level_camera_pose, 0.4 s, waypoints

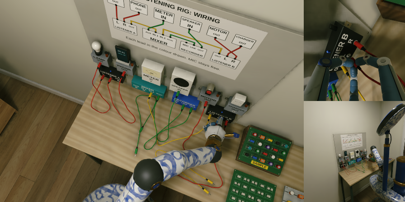R 331 1170 361, 31 64 70, -27 77 -58, 8, tips 0 -10 132, 12 5 134, -12 5 134. Base. Camera 1282, 1 93 38, 100 -1 0
R583793340531564570473577442008t500500500i500500500m500500500 B500500500

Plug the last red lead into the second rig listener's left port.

R583793342531565570473576441000i497501498m504501498
